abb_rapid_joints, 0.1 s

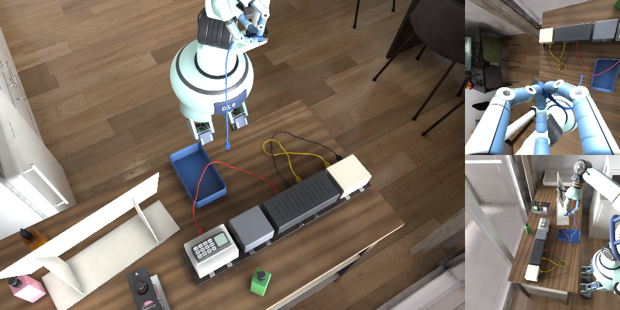R joints 43 -13 86 -143 -107 -93, 302 -72 571, 24 45 -86, -44 -74 -51, 8, tips 0 -9 143, 13 4 145, -12 4 145. Torso joints 280. Base. Camera 882 -468 1190, -44 26 -86, 50 87 0
MoveAbsJ [42.8,-13.0,85.7,-143.4,-106.6,-93.4], vmax, fine, tool0;
g_MoveTo 8.0;
Set_thumb [0.0,-9.1,143.0];
Set_index [13.2,4.1,144.5];
Set_middle [-12.5,4.5,144.6];
Set_torso [280.0];
Set_base [0.0,0.0,0.0];

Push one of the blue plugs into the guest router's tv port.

g_MoveTo 0.0;
Set_thumb [0.0,-9.3,142.6];
Set_index [5.1,2.3,140.7];
Set_middle [-4.0,2.6,140.8];
Set_base [0.1,0.0,0.0];
